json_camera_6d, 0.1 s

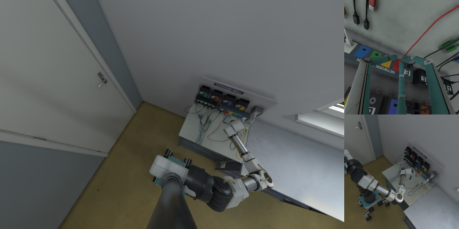R 553 38 1172, 16 -17 97, -91 -41 8, 11, tips 0 -20 199, 7 4 200, -7 4 200. Base. Camera 1943, -1 -42 -91
{"arm": {"position": [0.553, 0.038, 1.172], "rotation": [-0.386, 0.895, 0.224, -0.908, -0.411, 0.079], "gripper": 0.011, "thumb": [0.000, -0.020, 0.199], "index": [0.007, 0.004, 0.200], "middle": [-0.007, 0.004, 0.200]}, "base": [0.000, 0.000, 0.000]}

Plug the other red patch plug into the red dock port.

{"arm": {"position": [0.560, 0.093, 1.158], "rotation": [-0.435, 0.869, 0.235, -0.864, -0.476, 0.164], "gripper": 0.009, "thumb": [0.000, -0.015, 0.199], "index": [0.007, 0.004, 0.200], "middle": [-0.007, 0.004, 0.200]}, "base": [0.000, 0.000, 0.000]}
